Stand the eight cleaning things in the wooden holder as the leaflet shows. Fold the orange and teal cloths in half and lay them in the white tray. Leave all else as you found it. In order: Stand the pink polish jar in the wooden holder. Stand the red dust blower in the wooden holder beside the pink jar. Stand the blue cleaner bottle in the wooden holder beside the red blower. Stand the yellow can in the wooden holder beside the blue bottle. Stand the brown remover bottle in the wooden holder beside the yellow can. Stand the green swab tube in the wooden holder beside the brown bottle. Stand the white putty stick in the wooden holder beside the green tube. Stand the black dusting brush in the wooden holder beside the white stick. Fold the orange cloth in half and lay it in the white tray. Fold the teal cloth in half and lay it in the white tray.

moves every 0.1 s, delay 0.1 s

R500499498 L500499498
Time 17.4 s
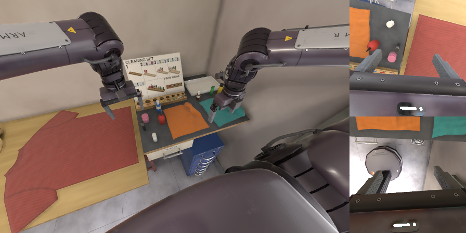C550 R551601335500600500590500544110e604511285 L450593334500600500410500456110e418513267 E473549

B498499494
B492497479
B486494462
L503498496 B482492451
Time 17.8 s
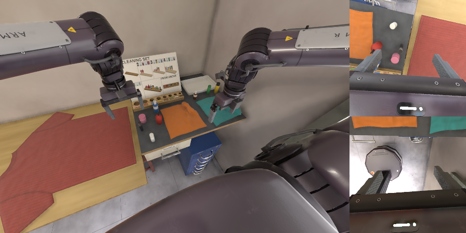C550 R552601335500600500590500544110e607511284 L451593334500600500410500456110e420513266 E473549

B481492451
B484494461
B492497478
hold
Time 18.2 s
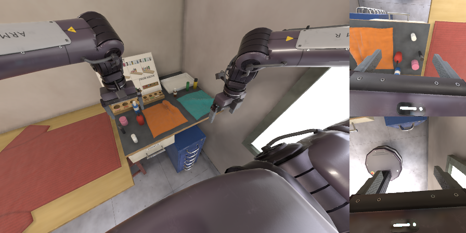C550 R550601336499600500590501544110e601511287 L449592335499600500410499456110e415514268 E473549

hold
R496500501
hold
hold
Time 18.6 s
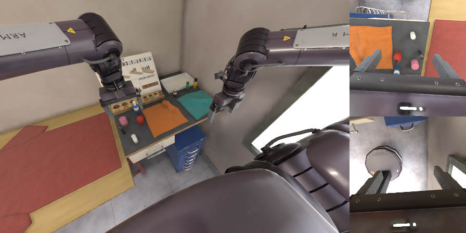C550 R552601335500600499590500544110e606511285 L451593334500600499410500456110e420513266 E473549

hold
hold
hold
hold
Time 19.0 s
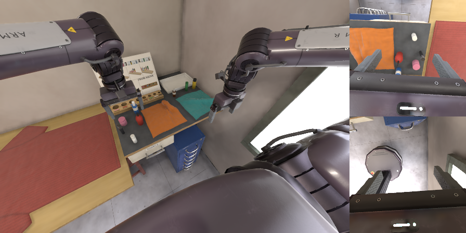C550 R551601335500600500590500544110e604511286 L450593335500600500410500456110e418513267 E473549

hold
R501496498 L501496498
R501489497e499491501 L502489497e503491502
R501481497e499482503 L501481497e502483502
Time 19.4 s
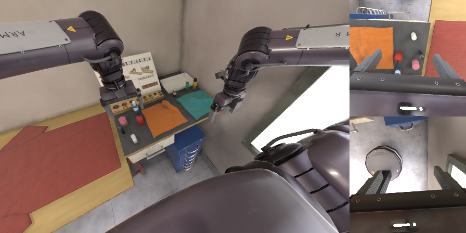C550 R552600335500600500590500544110e604511285 L451592334500600500410500456110e419513267 E473549

R500476498e498477503 L499476498e502479502
R499476499e498478502 L498477498e503480502
R498479499e498480503 L498480499e503481502
R499486499e499482505 L499486499e502484503
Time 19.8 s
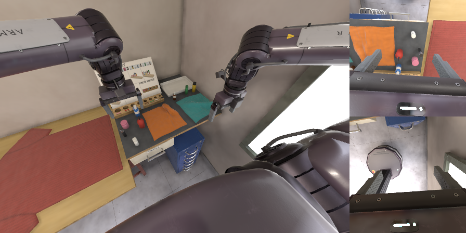C550 R551599335500600500590500544110e604510285 L450592334500600500410500456110e419513267 E473549

R500494498
L500499498
hold
hold
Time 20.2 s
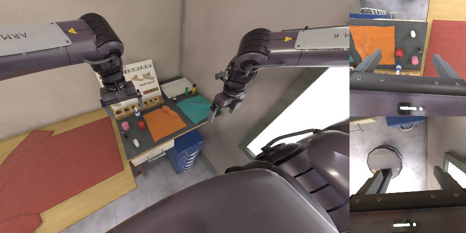C550 R551601335500600500590500544110e604511285 L450593334500600500410500456110e418513267 E473549

hold
hold
R499500499
R498503499500498501500 L500499498
R496506498500496502500
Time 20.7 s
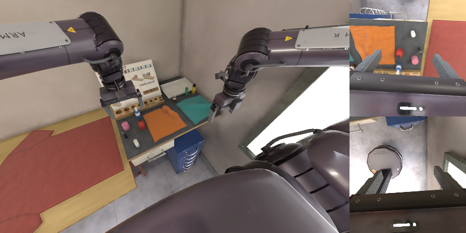C550 R551601335500600500589500545110e604511286 L450593334500600500410500456110e418513267 E473549

R494509498500495503500e503510508
R492513498500493503500e504514511
R490517497500492504500e504517512
R487520496500491505500e505520513
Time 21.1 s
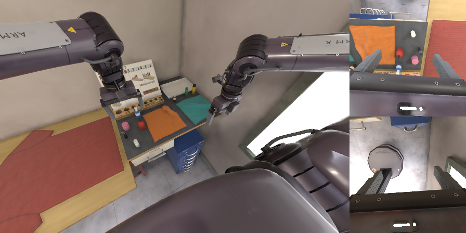C550 R548606335495600499585504553110e607517289 L451593334500600500410500456110e418513267 E473549

R485523495500489506500e506524513
R482525494500488508500e505527513
R480527492500488508500e506531513
R478528490501487509500e507536511
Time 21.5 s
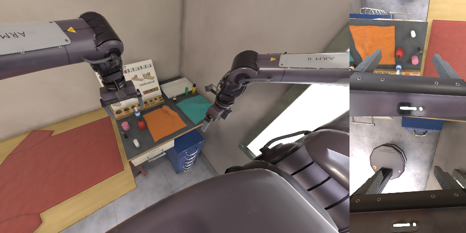C550 R541617334485599497574513566110e610529294 L450593334500600500410500456110e418513267 E473549

R476529488502487510500e505540509
R474530486502488510500e505541507
R472531483502488511500e504544504
R471530481503488511500
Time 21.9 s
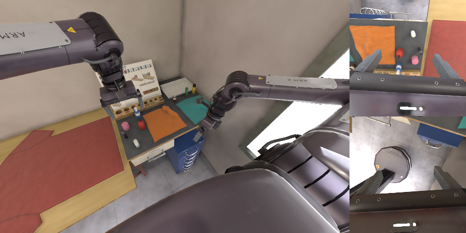C550 R530631329471596495556521580110e612547297 L450593334500600500410500456110e418513267 E473549

R469528479504489511500
R468527477504491511500
R468526475505492511500e498546487
R468523474505493511500e496549481
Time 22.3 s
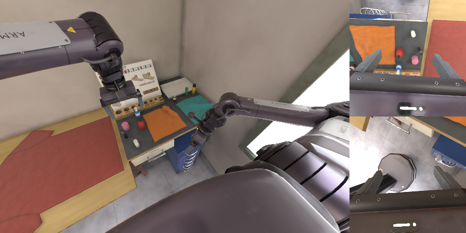C550 R516645320456590494539525589110e612569293 L450593334500600500410500456110e418513267 E473549

R468521473505494510500e494550477
R468518473506496509500e491548473
R469516472505497508500e489545469
R470514472505498506500e486542466
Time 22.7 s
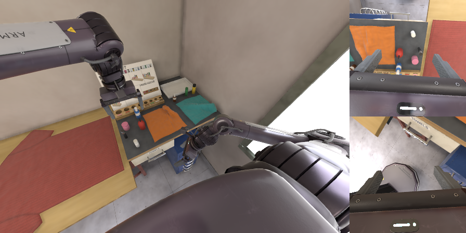C550 R501654309444583497528522593110e609590281 L451593334500600500410500456110e418513267 E473549

R472511472505499505500e484537463
R474509472504499504500e482534460
R476507474503500503500e480530459
R478505475e478525459
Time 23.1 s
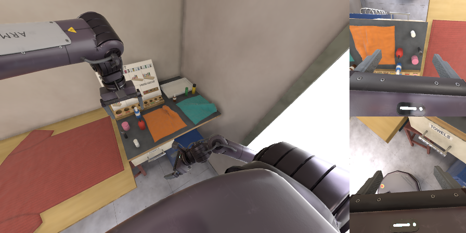C550 R489659297438579501525518595110e601605264 L451593334500600500410500456110e419513267 E473549

R480504476502501500500e477520459
R482503476e476516459
R484501477500501499500e475513460
R485499479500501498500e474509462
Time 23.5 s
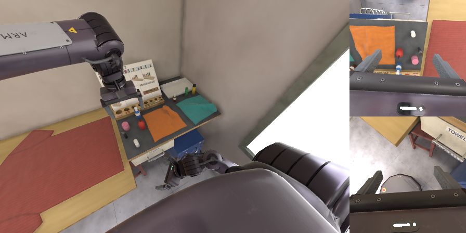C550 R481661287438578503526516595110e591612245 L451593335500600500410500456110e419513267 E473549

R487499480499500498500e474506465
R489499482498500498500e475503468
R490498483498500498500e476501470
R491497484498499498500e477500473
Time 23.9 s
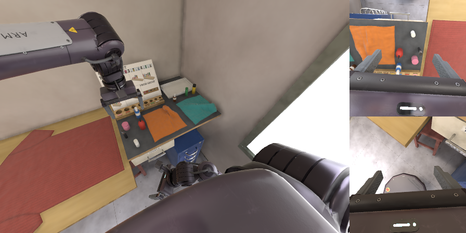C550 R475661279441580502527518595110e580613230 L451593335500600500410500456110e419513268 E473549

R492497486498499498500e478499477
R494497488498500498500e480497480
R495498489498500498500e482496482
R496497491498499498500e484497486
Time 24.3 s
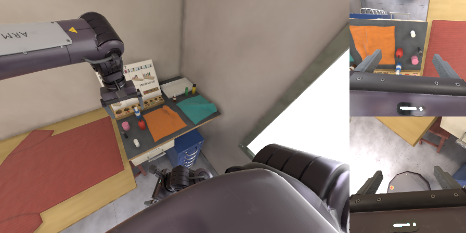C550 R472659274443582498526520594110e572612221 L451593335500600500410500456110e419513268 E473549

R497497492498499499500e486498489
R498498494e489498492
R499499496499500500500e492499494
R499499497e494500497
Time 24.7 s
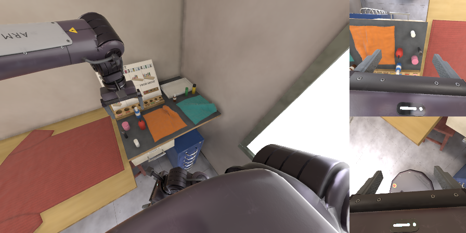C550 R471659271444583496526522594110e569611217 L451593335500600500410500456110e419513268 E473549

Re497500499
hold
hold
hold
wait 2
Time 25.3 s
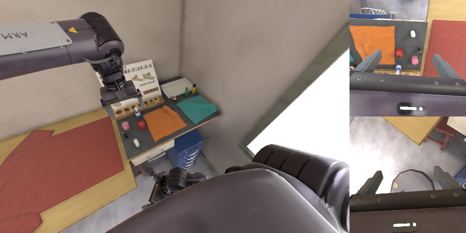C550 R471659271444583495526523594110e568611217 L451593335500600500410500456110e419513268 E473549

R500499497
hold
hold
hold
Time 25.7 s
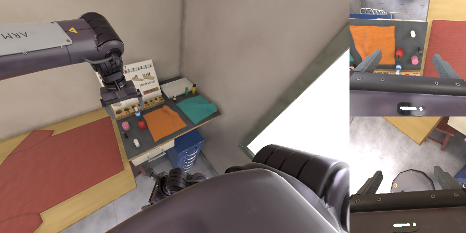C550 R471658271444583495526523594110e569610217 L451593335500600500410500456110e419513268 E473549

hold
L501500498500501500500
L504502498500503499500
L508504498500506498500
L511505498500509497500e497509504
L514506498501511496500e494513505
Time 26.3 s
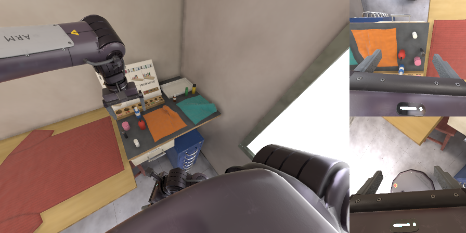C550 R471658271444583495526523594110e569610217 L454595334503600500407502464110e418515269 E473549

L516508497501513495500e494513505
L520508496501516494500e494514505
L523508496502518492500e493517506
L525508496502520491500e492519505
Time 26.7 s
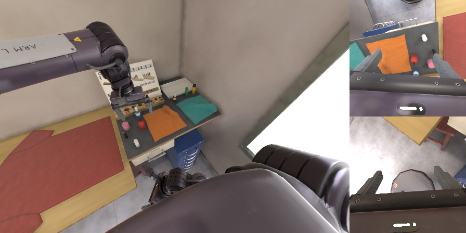C550 R471658271444583495526523594110e569610217 L462598334512599500402512487110e415522271 E473549

L526508496504522491500e492521505
L528506496506523490500e491524505
L529504496507524489500e491525504
L529502496508525488500e490528503
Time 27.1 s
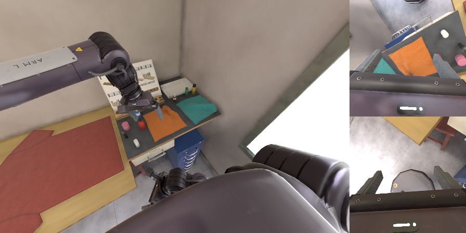C550 R471658271444583495526523594110e569610217 L475601332527596500406526523110e411532273 E473549

L529499497511525487500e489532502
L528496498513524486500e491532501
L525494499515524486500e491534499
L522491501518523487500e492535497
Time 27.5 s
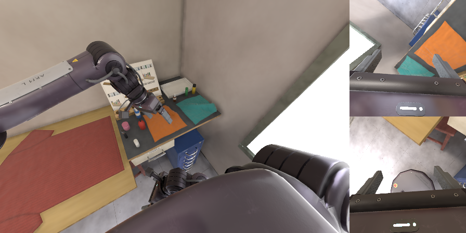C550 R471658271444583495526523594110e569610217 L487600332547588504429535562110e407546273 E473549

L518488504520522487500e492537496
Re496500499 L513486506522520487500e492538493
L506485508524518488500e492539490
L499484510527515490500e492538487
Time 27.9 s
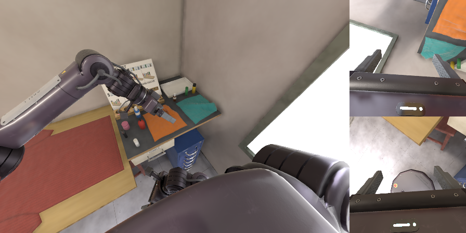C550 R471658271444583495526523594110e569610217 L493594335566574514459520589110e403562270 E473549

L493487512528512492500e494541485
L485486514529510494500e495540482
L476489515529507496500e496539479
L468492516529504499500e497538476
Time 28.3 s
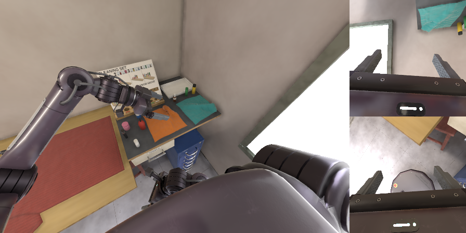C550 R471658271444583495526523594110e569610217 L486589342576557532474482595110e400580262 E473549

L461497515529501502500e499537474
L454501513528499506500e499535472
L447505511527496510500e500533470
L442510507525494513500e502531468
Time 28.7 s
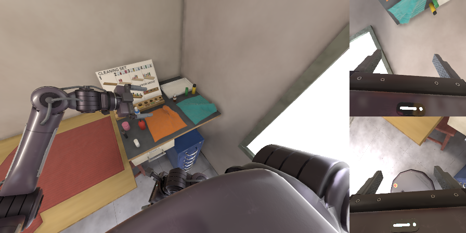C550 R471658271444583495526523594110e569610217 L465589348571545555476442578110e400595249 E473549

L437516502522494516500e503528466
L434520497519493519500e503524466
L431523492516492521500e504522465
L431526486513492524500e505519464
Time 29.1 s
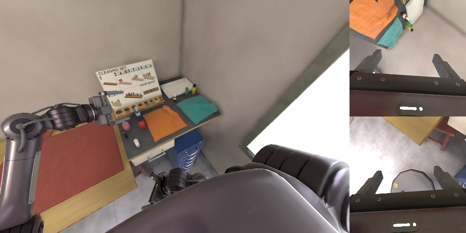C550 R471658271444583495526523594110e569610217 L435598348552542574489417555110e401607234 E473549

L431528480510492526500e505516464
L432528474506493527500e505513465
L433528469503494528500e505510466
L436526465500495528500e505507466
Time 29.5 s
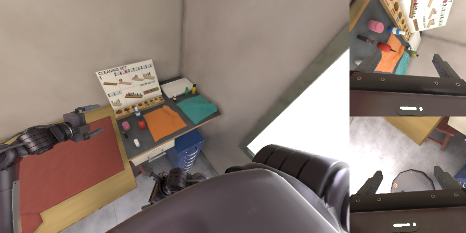C550 R471658271444583495526523594110e569610217 L404611337524550583519413546110e404613217 E473549

L440524461498496528500e505505467
L444522458495497527500e505503468
L448520456493498526500e505501470
L453516456492499525500e505499472
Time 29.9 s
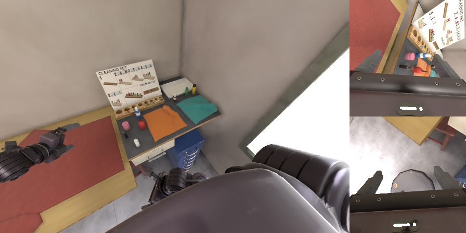C550 R471658271444583495526523594110e569610218 L378621319498559580550431552110e406615203 E473549

L457513456490500524500e505498474
L461510457489500522500e504497477
L466507459489501520500e503497478
L470504461490502518500e503496480
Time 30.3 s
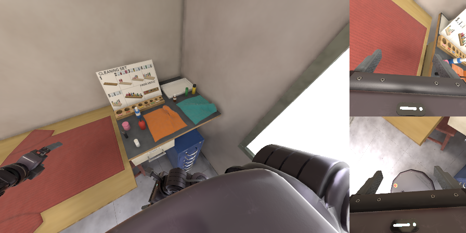C550 R471659271444583495526523594110e569611218 L359626299476567571569461560110e408613191 E473549

L474503464490501516500e503496482
L478502467490501514500e502495485
L481500471490501512500e501495487
L485498475492501510500e501495489
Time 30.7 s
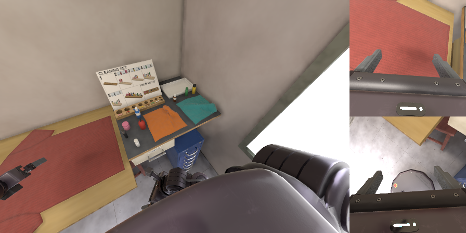C550 R471658271444583495526523594110e569611218 L348627285463570561577486563110e409611184 E473549

L489498480493501508500e502497491
L491498484495501506500e501498494
L494499489496501504500e500498495
L498499494
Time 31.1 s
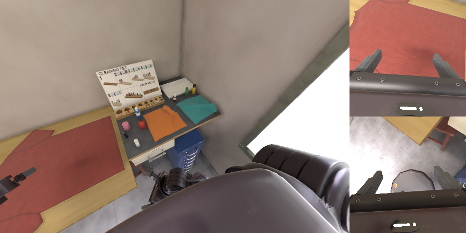C550 R471658271444583495526523594110e569610218 L343627278457571556578498562110e409610181 E473549

L500498497499500501500
hold
hold
L502499500
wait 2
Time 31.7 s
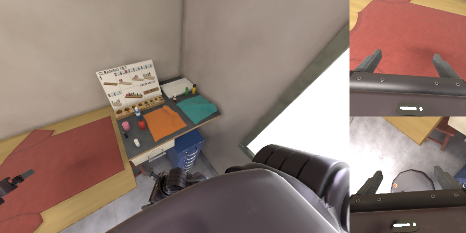C550 R471659271444583495526523594110e569611218 L343627277456571555579500562110e409610181 E473549

hold
L503498500
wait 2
L502499499
hold
B501498498
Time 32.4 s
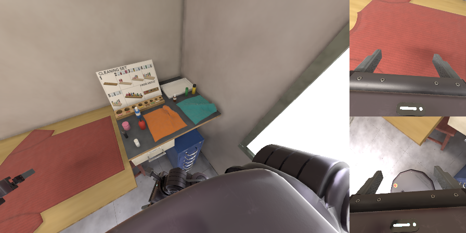C550 R471659271444583495526523594110e569611218 L343627277457571555579500562110e409610181 E473549

B504492492
B509483482
B514472471
B519463462
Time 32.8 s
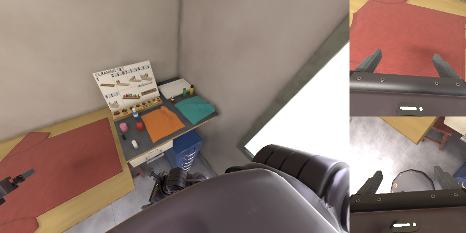C549 R472659272445583496526522594110e571610220 L344627278457571556579499562110e412610186 E473549

B523455455
B525449448
B527445444
B527443442
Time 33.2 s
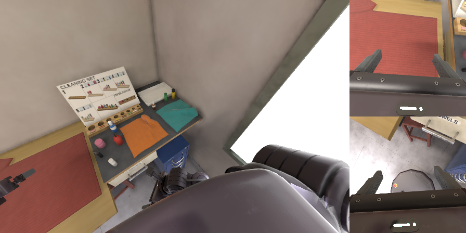C550 R472659271444583495526523594110e571610219 L344627277457571555579500562110e411610186 E473549

B527442441
B527444442
B526448446
B523453452
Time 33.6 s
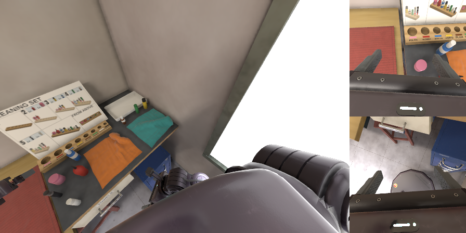C550 R471659271444583495526523594110e571610218 L344627277456571555579500562110e410610184 E473549

B519460459
B516468467
B512478477
B506488488
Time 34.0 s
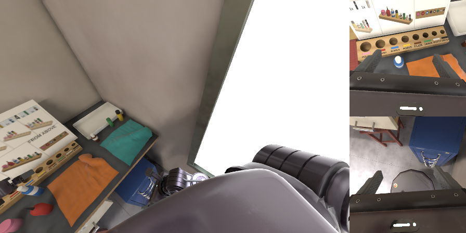C550 R471658270444583495526523594110e569610217 L343626276456571555578500562110e409610180 E473549

hold
hold
hold
hold
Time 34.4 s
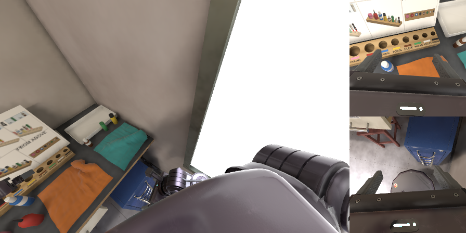C550 R471658271444583495526523594110e570611218 L343627277456571555578500562110e410610181 E473549

hold
R503500502500500500500
hold
hold
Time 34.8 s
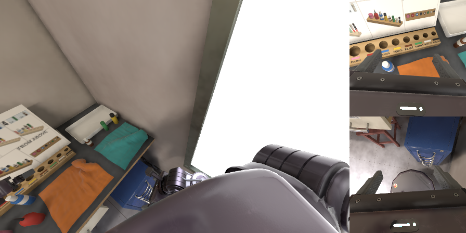C550 R471659271444583495526523594110e569611218 L343627277456571555579500562110e409610180 E473549

hold
hold
E506500
E525500
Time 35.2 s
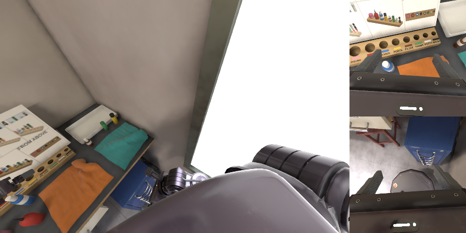C550 R471659271445583496526522594110e569611218 L344627277457571555579500562110e409610181 E473549

E555499
E588498
E616498
E635497
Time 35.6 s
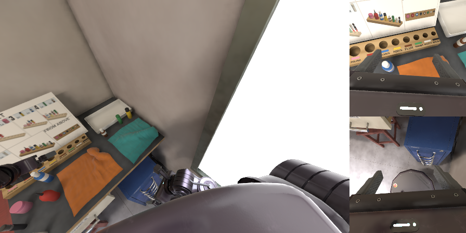C549 R482659277445583510549522584110e564611200 L360627315472571565592500540110e399610205 E488549

E642497
E637497
E620498
E593499
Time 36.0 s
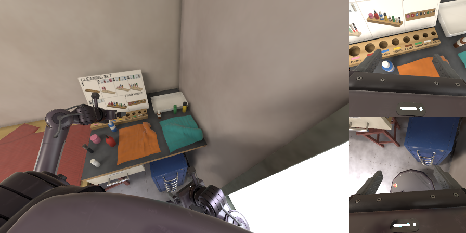C549 R512659278461583539588522541110e535611169 L433627379514571569598500480110e403610267 E523548

E558499
hold
hold
hold
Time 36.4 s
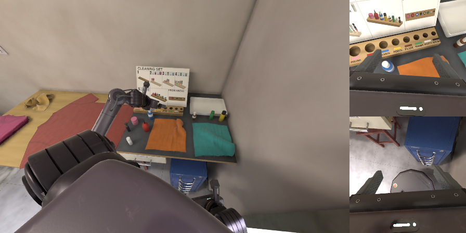C549 R523659274472583548596522517110e517611162 L474627391531571563590500456110e415610290 E538548

hold
hold
hold
L492504497498493500460
L483509496496486499460
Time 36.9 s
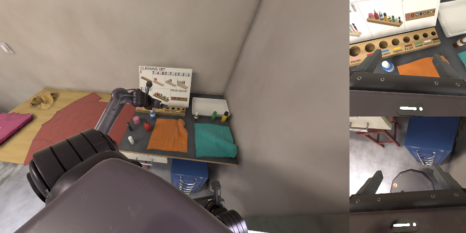C549 R524659273472583548596522516110e517611162 L473628391529572563591499459110e415610290 E538548

L479510496495483499460
L478511496495483499500
L478511496495483500460
L479511495495482500472e507505499
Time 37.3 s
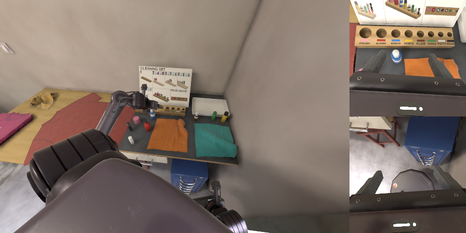C549 R524659273472583548596522516110e517611162 L464633390513577563599496484077e416612288 E538548

L480511495495482499500e510507500
L479512495495483499500e511505502
L479512495494483500500
L479511494495482500500
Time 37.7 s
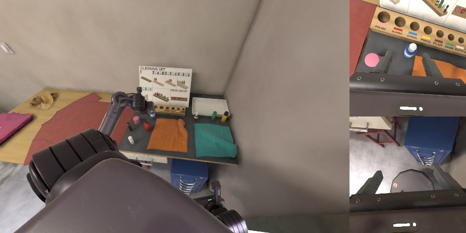C549 R524659273472583548596522516110e517611162 L455638389500581559600494508063e419614288 E538548

L479511494495482500500
L479511494495483499500e528513505
L479510495495483499500e540517502
L480511494494483500500e541516500
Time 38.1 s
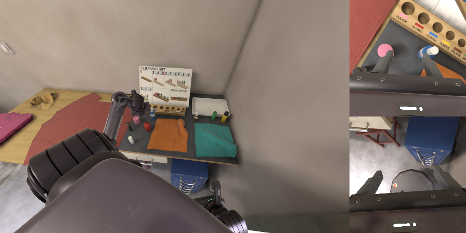C549 R524659273472583548596522516110e517611162 L446644387486585550594495535063e427618290 E538548

L481511493494483500500e530510498
L480511493495482500500e517506497
L480510493495483500500e507503498
L482509494496485499500e503501501
